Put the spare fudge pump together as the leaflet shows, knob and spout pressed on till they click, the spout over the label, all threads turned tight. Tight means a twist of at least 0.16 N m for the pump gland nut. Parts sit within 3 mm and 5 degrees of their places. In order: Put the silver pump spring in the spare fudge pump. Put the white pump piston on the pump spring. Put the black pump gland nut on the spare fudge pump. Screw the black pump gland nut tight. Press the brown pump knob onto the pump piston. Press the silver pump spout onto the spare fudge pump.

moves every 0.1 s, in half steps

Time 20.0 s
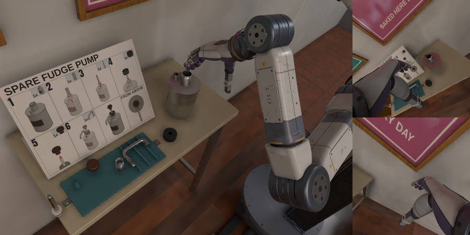C549 R585615520500600500432500573096t515488623i521606624m504606625r487607622l472604602e676600523 L539620389500600500568500427096t515512623i521394624m504394625r487393622l472396602e583628318

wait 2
Li501500500r500511501l500502501
Li502500500m501500500r500542494l502524507
Li502500500m502500500r502563467l506554496
Lr503551448l507561468
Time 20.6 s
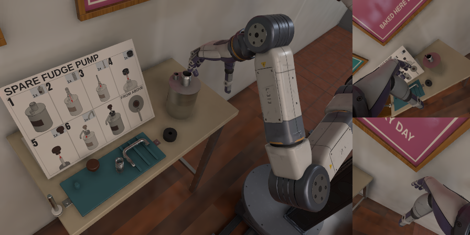C549 R585615520500600500432500573096t515488623i521606624m504606625r487607622l472604602e676600523 L539620389500600500568500427096t515512623i523395624m505394625r488437613l474423609e583628318

Ll505539455
Ll501511465
Ll500500486
Lt500499500i501502501m500501500r500499495l500499493
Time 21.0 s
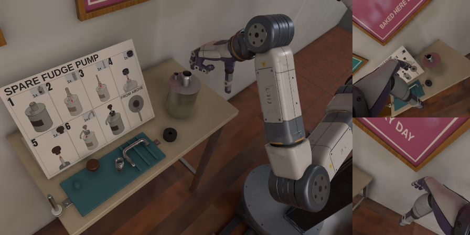C549 R585615520500600500432500573096t515488623i521606624m504606625r487607622l472604602e676600523 L539620389500600500568500427096t515512623i523394624m506394625r490461571l478462563e583628318

R505500484495498503500 L488500486500494500500t500496501i500504501m500502500
R510500457487494507500 L471502462500484500500t500492502i500507502m500504501r500500496l501499497
R516500431479488511500 L455502437500474500500t500496501i500504500m500505500r500500499
R519500414473486515500 L443504420500468500500t500494501i500501500m500502500
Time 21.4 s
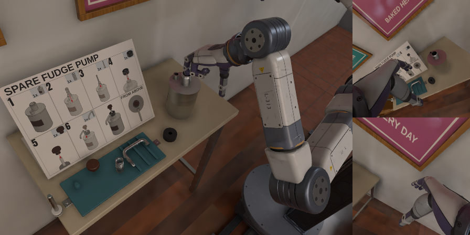C549 R587615511495600492429503570096t515488623i521606624m504606625r487607622l472604602e677603525 L534620382500600500575500434092t515506625i523401626m506398626r490460566l479461559e584629317

R523498406471486518500 L437504412500464500500t500486502i500504501m500505500r500499498l500500499
R524500404469484517500 L434504413500462500500t500496500i500504500m500504500r499500500l500500501
R522500410470486515500e509534512 L435502414499462502500t500499499m500504500l500500501
R519500421473488515500e508528509 L434504413499462502500t500503499i500502499m500505500r500500501l500500501
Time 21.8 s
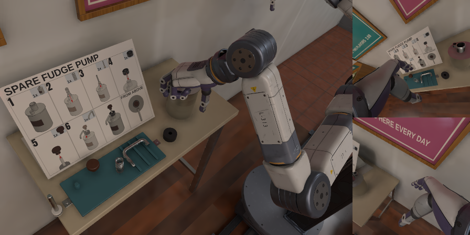C549 R591615491485594471421506561096t515488623i521606624m504606625r487607622l472604602e679611528 L520621364500600501590500456080t515499625i523405626m506402626r490460566l479461560e585631316

R514500437479490511500e503526505 L435504411499462502500t500499499i500503499e501492498
R510502455484492508500 L433504410497462500500t500496500i500504500m500505500e497486500
R505500471491494505500 L437502418497464500500i500505500m500504500e495484503
R504502482495496503500 L446502427499468502500t500496500i500506500m500505500
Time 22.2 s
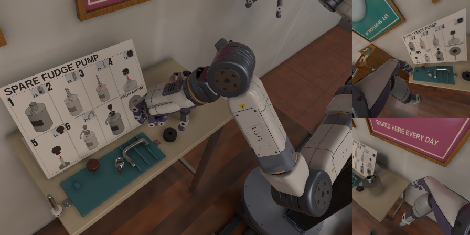C549 R593615481481589460418507556096t515488623i521606624m504606625r487607622l472604602e680615528 L506622347501600501598499481073t515497625i523409625m506408626r490460566l479461560e584629317

R502498491496498502500 L458502444499476502500t500496500m500505500
L468500460499482502500t500496500i500504500m501505500
R500500500 L479500476499488502500t500496500m501504500
L488500486499494502500t500494500i500504500m500503499r500500499l500500499
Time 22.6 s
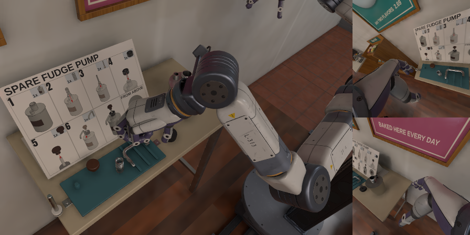C549 R593615479480588458417508555096t515488623i521606624m504606625r487607622l472604602e680616529 L499622337501600501600499495063t515492625i523415625m507414626r490460566l479461560e583627318

L495500493499496502500t500501500i500501500m500501500r500501500l501500500
L497498498t500493500i500504500m500504500r500500499l500500499
Lt500501500i500499500m500500501r500500501l500500501
L500500500m500499500
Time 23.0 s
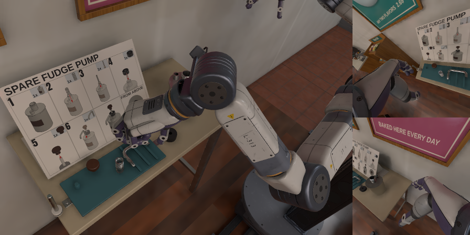C549 R593615479480588458417508555096t515488623i521606624m504606625r487607622l472604602e680616529 L498622336500600500600500497056t515488625i523418625m506417625r490460566l479461559e582627318

Lm500498500
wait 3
L502500497r500500499 B500501499
R500500497500498500500 L508500493 B500502497
R498500496 L511500489500498500500 B500503495
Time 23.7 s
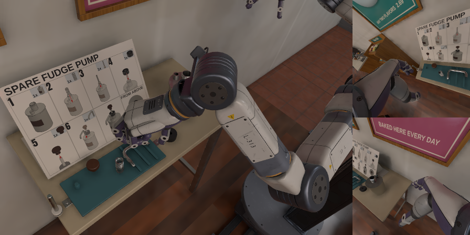C549 R593615479480588458417508555096t515488623i521606624m504606625r487607622l472604602e680616528 L499622336500600500600500496060t515491625i523416625m506415626r490460566l478461560e582628318

R498500493500496500500 L515500484500496500500 B500505492
R498500493500496500500 L519500479500496500500 B500506490
R498500493500496500500 L523502477500496500500 B500507489
R498500493500494500500 L527502475500494500500 B500508487
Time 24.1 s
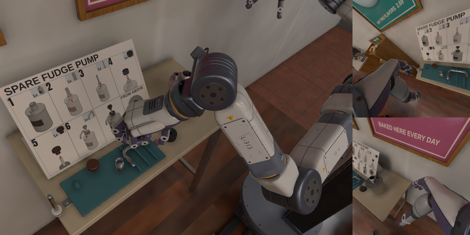C549 R593615479480588458417508555096t515488623i521606624m504606625r487607622l472604602e681616527 L499622336500600500600500496060t515491625i523416625m506415626r490460566l478461560e580630318

R496500492500492500500 L531500471500492500500 B499510485
R496502492500492500500 L532498469498492499500e517516488 B499511484
R496500489500494500500 L536500464500492497500e518514486 B500511482
R495500491500492500500 L536502464501492498500 B499512481
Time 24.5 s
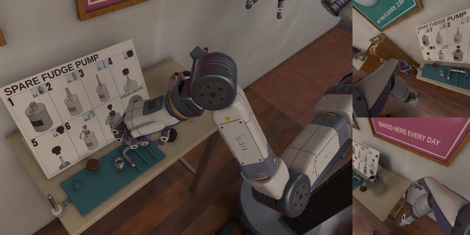C549 R593615479480589458417508555096t515488623i521606624m504606625r487607622l472604602e682616523 L498622336500600500600500497060t515491625i523416625m506415626r490460566l478461560e575634318

R495500491500492500500 L541500464500492500500 B498513480
R494500488500490500500 L544500461500492500500 B499514479
R493500487500490500500 L543500458500490500500 B499514478
R492502491500490500500 L542502459498490499500 B498515477
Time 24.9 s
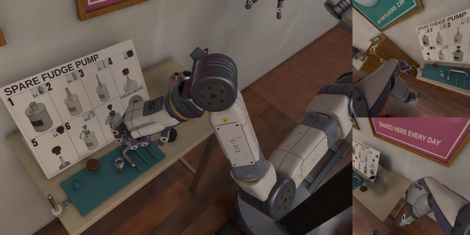C549 R592615479480589458417508555096t515488623i521606624m504606625r487607622l472604602e684617518 L498622336499600500600501497060t515491625i523416625m506415626r490460566l478461560e570639319

R495500491500490500500 L545500459498490499500 B497515477
R495498491500490500500 L546500457501490498500e524514483 B497515476
R493498489500490500500 L546500457501490498500e531506473 B498515476
R491500493500490500500 L544500461498490499500e540502465 B497515477
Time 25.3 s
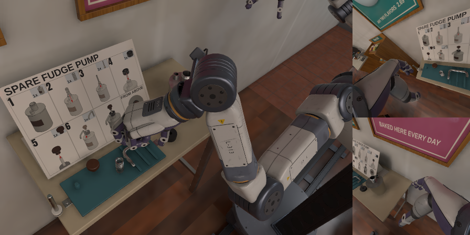C549 R593615479480589458417508555096t515488623i521606624m504606625r487607622l472604602e687617513 L498622335500600501600500497060t515491625i523416625m506415626r490460566l478461560e564642319

R489500491500490500500 L542500462498490499500e542498462 B496514477
R492498491500490500500 L544500461500490500500e541496464 B496514477
R493500492500490500500 L542498462500490500500e543500465 B497514478
R492500494500492500500 L539500467500492500500e540498468 B497513480
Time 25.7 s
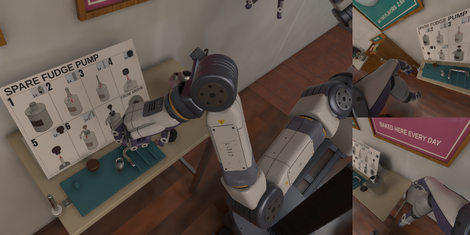C549 R592615479481589458417508555096t515488623i521606624m504606625r487607622l472604602e688617507 L498622335500600500600500497060t515491625i523416625m506415626r490460566l478461560e563642314

R488502496500492500500 L535500469500492500500e539498470 B496512480
R492500494500492500500 L535500469501492498500e533498475 B496512481
R494498495500492500500 L532500469501492498500e531498476 B496511483
R492500497500492500500 L527500475500494500500e529498479 B496509485
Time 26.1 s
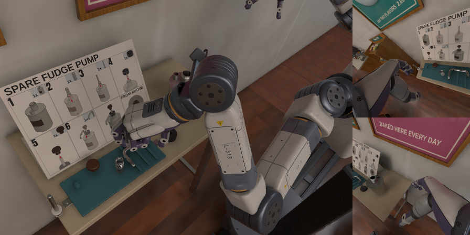C549 R592615478481589458417508555096t515488623i521606624m504606625r487607622l472604602e689618501 L498622334500600500600500497060t515491625i523416625m506415626r490460566l478461560e562642311

R492500497500494500500 L524500479500494500500e529498479 B497508486
R494500498500496500500 L522500482500494500500e524498483 B498508487
R494500498500496500500 L518500484e517498488 B498507489
R494500498500496500500 L513500487500496500500e516502490 B497505492
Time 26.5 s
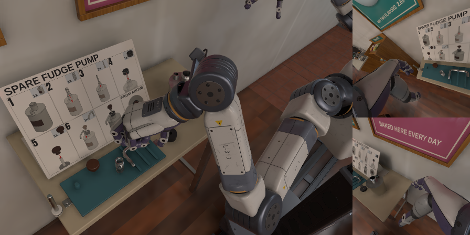C549 R592615478481589458417508555096t515488623i521606624m504606625r487607622l472604602e689617498 L498622335500600500600500497060t515491625i523416625m506415626r490460566l478461560e561642309

R497500498 L511500489e512498491 B498503494
R501500498500498500500 L509498492 B499503496
L504498498 B500501498
L500500500
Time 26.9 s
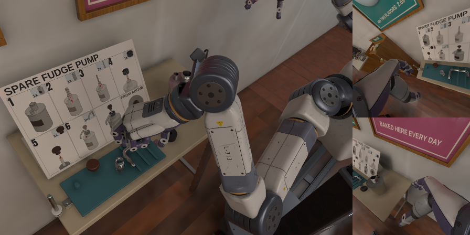C549 R592615478481589458417508555096t515488623i521606624m504606625r487607622l472604602e690618496 L498622335500600500600500497060t515491625i523416625m506415626r490460566l478461560e561642308

hold
L503500500500498500500
hold
R497500500
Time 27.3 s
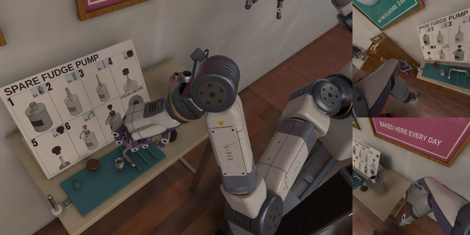C549 R592615478481589458417508555096t515488623i521606624m504606625r487607622l472604602e690618496 L499622335500600500600500498060t515491625i523416625m506415626r490460566l478461560e561642309

hold
hold
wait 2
R500502500 L500502500
Re503498502 Le507496498
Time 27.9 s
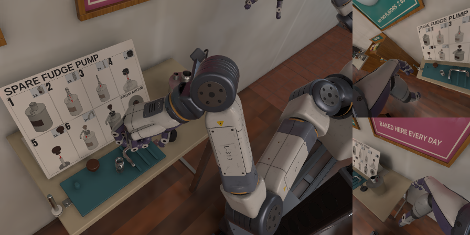C549 R592615478481589458417508555096t515488623i521606624m504606625r487607622l472604602e690618496 L499622335500600500600500498060t515491625i523416625m506415626r490460566l478461560e561642309

Re506494502 Le512494497
Re508490503 Le517490495
Re508490503 Le519490495
Re508488503 Le521488496
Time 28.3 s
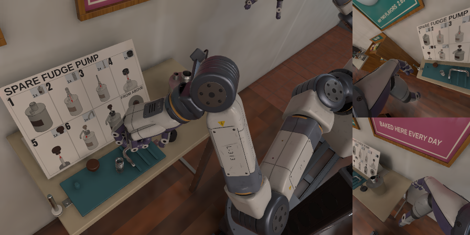C549 R592615478481589458417508555096t515488623i521606624m504606625r487607622l472604602e691616497 L499622335500600500600500498060t515491625i523416625m506415626r490460566l478461560e564640308

Re509486502 Le522486497
Re509486502 Le522486497
Re509486502 Le522486497
Re507488501 Le518486499
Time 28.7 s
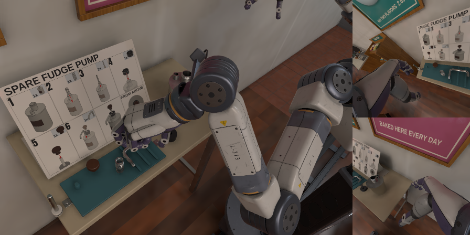C549 R592615478481589458417508555096t515488623i521606624m504606625r487607622l472604602e693613497 L499622335500600500600500498060t515491625i523416625m506415626r490460566l478461560e569637307

Re507488501 Le517486501
R500500500e506490499 L500498500e513490500
R500498500e503492500 Le508492499
hold
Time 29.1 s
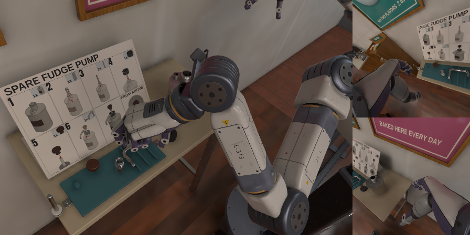C549 R592615478481589458417508555096t515488623i521606624m504606625r487607622l472604602e694611497 L499622335500600500600500498060t515491625i523416625m506415626r490460566l478461560e571635307

hold
hold
hold
L485514519500506500500t500494500i500507500m500507500
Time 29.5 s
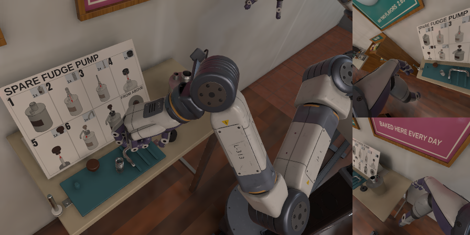C549 R592615478481589458417508555096t515488623i521606624m504606625r487607622l472604602e694611497 L499622335500600500600500497060t515491625i523416625m506415626r490460566l478461560e572635307

L472534536500512500500t500497500i500502500m500502500l500500499
L465564544500516500500t501486499i500507500m500507499r500500498l500500498
L467586543500520500500t500496500i500505500m500506500r500500501l501500500
L472598536500522500500t500496500m500505500r500500501
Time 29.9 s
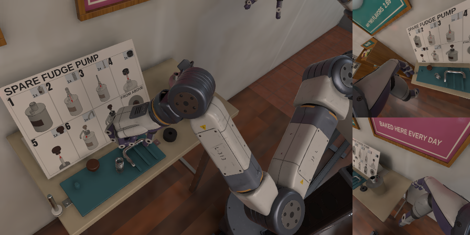C549 R592615478481589458417508555096t515488623i521606624m504606625r487607622l472604602e694611497 L492637344500600500599500485043t516481624i523424625m506424625r490460566l479461559e571639309

L474602533502522501500t499501500i500501500
L475602531502520501500t500487498i500506499m500505498r500500498l500500499
L475604531502520501500t500498500i500502500m500502500r499500500l499500500e520532513
L475604531502522501500t500493499i500505499m500505499r500500499l500500499
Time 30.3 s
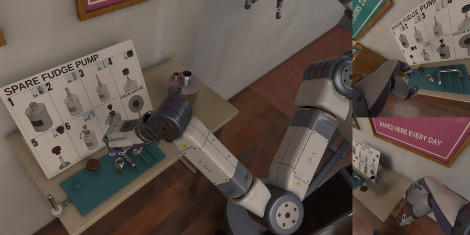C549 R592615478481589458417508555096t515488623i521606624m504606625r487607622l472604602e694611497 L487658351500600500595500470033t515476624i523428625m506427625r490460565l478461559e575647312

L475602531502522501500t500505501i500499501m500499501r500500501l500500501
L477592530500518500500l501500500
L479578527499516502500
L483556522500512503500
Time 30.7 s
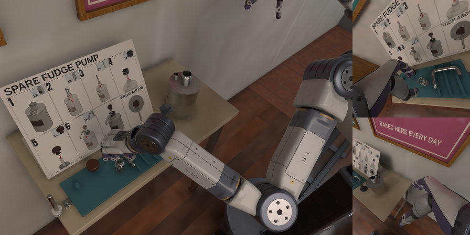C549 R592615478481589458417508555096t515488623i521606624m504606625r487607622l472604602e694611497 L482676357500600500591500458037t515479625i523427626m506427625r490460566l479461560e576652315

L488536516502508501500
L491520511
L495512506500502500500
L498506503500502500500
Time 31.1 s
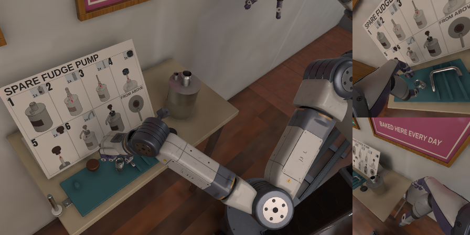C549 R592615478481589458417508555096t515488623i521606624m504606625r487607622l472604602e694611497 L481680359500600500589500455038t515479625i523427626m506427625r490460566l479461560e575653317

hold
hold
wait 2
L499510502
L499520502
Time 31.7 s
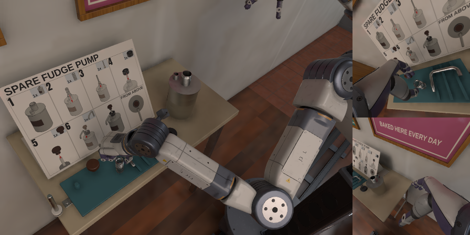C549 R592615478481589458417508555096t515488623i521606624m504606625r487607622l472604602e694611497 L480681359500600501589500455038t515479625i523427626m506427625r490460566l479461559e575653317

L499530502
L497532500499500502500
L500524500
L500514500
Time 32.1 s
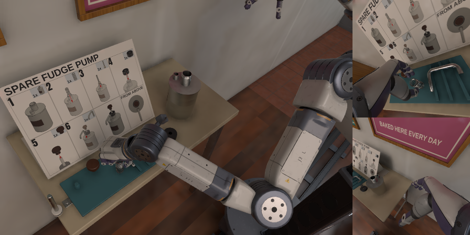C549 R592615478481589458417508555096t515488623i521606624m504606625r487607622l472604602e694611497 L480687359499600500589501455038t515479625i523427626m506427625r490460566l479461559e576655318

hold
hold
hold
Lt500494500i500507500m500505500
hold
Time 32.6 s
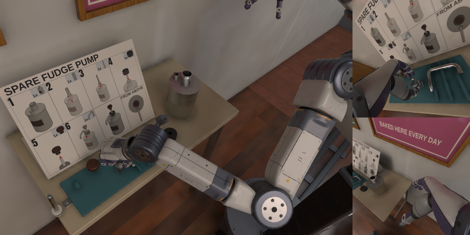C549 R592615478481589458417508555096t515488623i521606624m504606625r487607622l472604602e694611497 L480687359499600500589501455032t515477625i523430626m506429625r490460566l479461559e576655318

Lt500494500i500507500m500505500
Lt500495500i500507500m500505500
Lt500495500i500507500m500505500
Lt500495500i500507499m500505500
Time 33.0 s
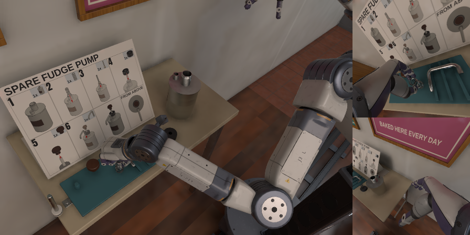C549 R592615478481589458417508555096t515488623i521606624m504606625r487607622l472604602e694611497 L480687359499600500589501455021t515472625i524437626m506435625r490460566l479461559e576655318

Lt500500499i500502499m500505500
Lt500500499m500505500
Lm500506500
Lt501493499i500504499m500501499
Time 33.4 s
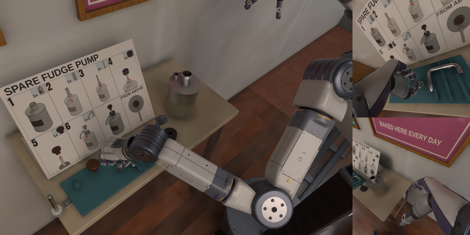C549 R592615478481589458417508555096t515488623i521606624m504606625r487607622l472604602e694611497 L480687359499600500589501455020t515474625i524438626m506440626r490460566l479461559e576655318

Lt501488498i499506499m500501499r500499498l500500498
Lt501487498m500501498r500500497
L500492500t501490497m500503498r500500497l501500497
L500476500t501491498i499507498r500500497
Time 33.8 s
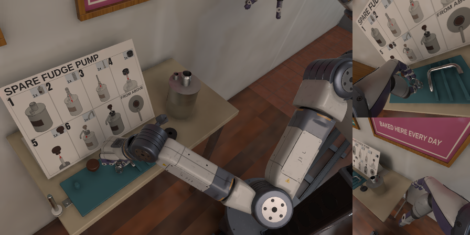C549 R592615478481589458417508555096t515488623i521606624m504606625r487607622l472604602e694611497 L480687359499600500589501455018t515471625i524438626m507438625r490460563l479461557e576655318

L500464500r500500497l501500497
L500460500r500500497
L500468500t502490498r500500497l500500498
L500480500r500499497l500500498
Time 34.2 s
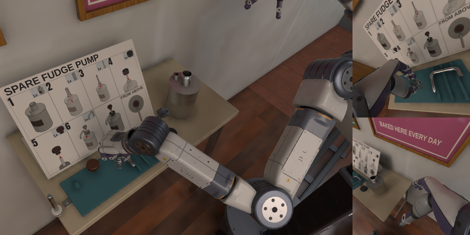C549 R592615478481589458417508555096t515488623i521606624m504606625r487607622l472604602e694611497 L480679359499600500589501455018t514471625i524438626m507439625r490460559l479461554e574653317

L500492500t502489498l500500498
Li498507498m499504499r500499498l500499498
Lt502489497
Lr499499499
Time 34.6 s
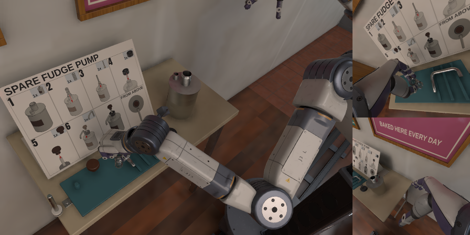C549 R592615478481589458417508555096t515488623i521606624m504606625r487607622l472604602e694611497 L480678359499600500589501455018t515471625i524438626m506439625r491459557l479460552e574653317

Lt502488497r499499499l500499499
L502498504500502500500i499508497
L514492524500510500500r500499499l500499499
L530484546501520498500i499509497r500498499
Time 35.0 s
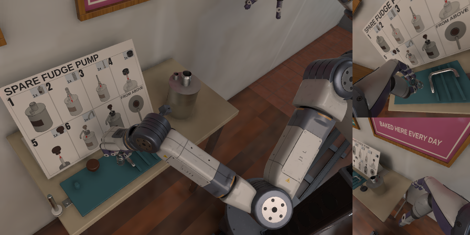C549 R592615478481589458417508555096t515488623i521606624m504606625r487607622l472604602e694611497 L482677362499600500587501450018t515471625i524438626m506439625r490458556l478459551e574653317

L542470566501530498500
L549458577501536498500t501487496m500504498
L552448579503538500500
L551444578503540500500
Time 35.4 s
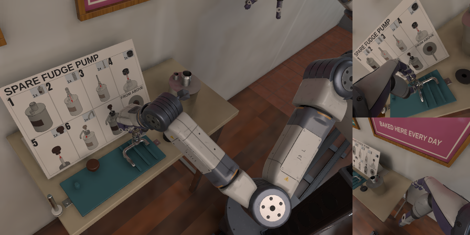C549 R592615478481589458417508555096t515488623i521606624m504606625r487607622l472604602e694611497 L493668378500600501572501430017t514471624i524438626m506439625r490457556l478459551e572651317

L548442575502538497500
L546438574502540497500
L546438574502538497500e455470508
L548438575501538498500
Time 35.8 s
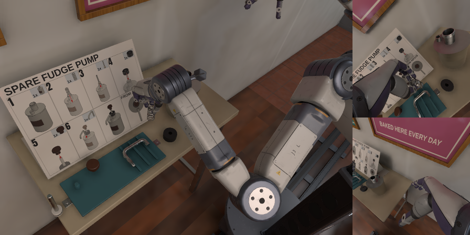C549 R592615478481589458417508555096t515488623i521606624m504606625r487607622l472604602e694611497 L503656393502600502550501413017t514471624i524438626m506439625r490457556l478459551e564646319

L549440574501538498500t503488497
L549440577504540498500
L548444578502540497500
L550450579502538497500
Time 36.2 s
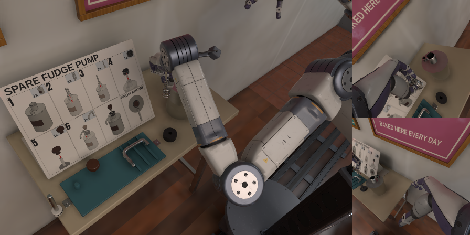C549 R592615478481589458417508555096t515488623i521606624m504606625r487607622l472604602e694611497 L512645407503600502527502404017t515471624i524438626m506439625r490457556l478459551e553640324

L553456582501538498500
L554464583501538498500
L549480577501534498500
L541494568502528497500e463460527
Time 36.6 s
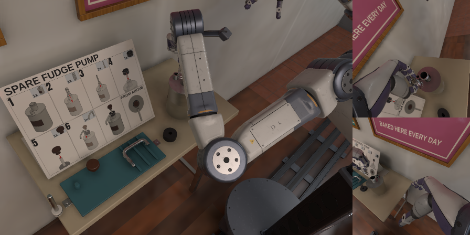C549 R592615478481589458417508555096t515488623i521606624m504606625r487607622l472604602e694611497 L524638425505600501498502400017t515471624i524438626m506439625r490457556l478459551e542631332

L532502550502522497500e475466516
L523504536501516498500
L512506520501508498500
L507504511501504498500
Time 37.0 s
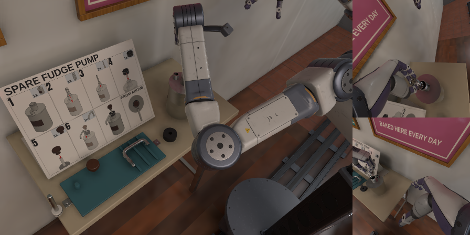C549 R592615478481589458417508555096t515488623i521606624m504606625r487607622l472604602e694611497 L528639431506600501489502401017t515471624i524438626m506439625r490457556l478459551e538625335

L503502505
hold
hold
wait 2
L503506500498500503500
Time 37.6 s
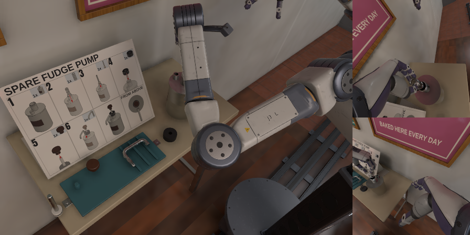C549 R592615478481589458417508555096t515488623i521606624m504606625r487607622l472604602e694611497 L529639432506600502488502401017t515471624i524438626m506439625r490457556l478459551e538625335

L504510501493500505500
L503516502493500505500
L503520502
L502526501
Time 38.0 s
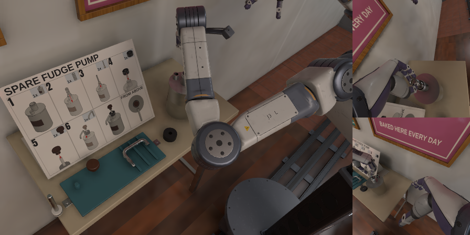C549 R592615478481589458417508555096t515488623i521606624m504606625r487607622l472604602e694611497 L530643432504600498488499401017t515471624i524438626m506439625r490457556l478459551e537624335

L500534500
L498544499
L500546500
L500534500
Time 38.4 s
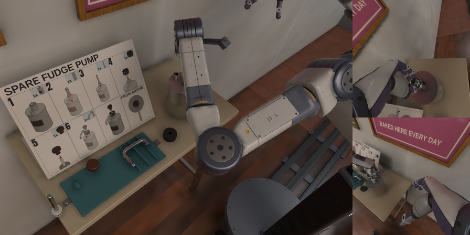C549 R592615478481589458417508555096t515488623i521606624m504606625r487607622l472604602e694611497 L530651432504600498488499401017t515471624i524438626m506439625r490457556l478459551e539627334

L500520500
Li498510497m501503499
L500502500
hold
